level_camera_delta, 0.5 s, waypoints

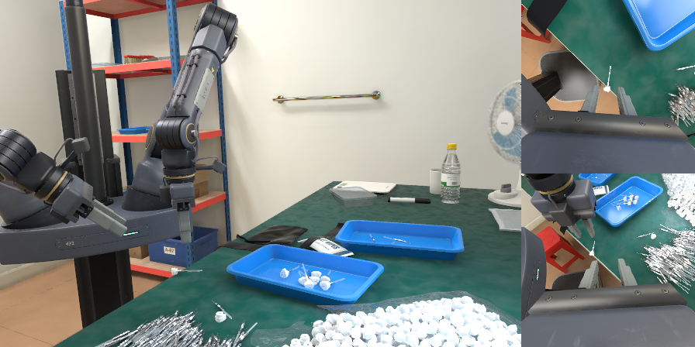R -283 223 773, 67 67 30, 35 7 -94, 36. L -180 284 888, 1 100 0, 25 0 -97, 34. Camera 1123, -1 17 99, 100 4 0

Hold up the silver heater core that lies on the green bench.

R496506502496482488500 L494522497499505500500
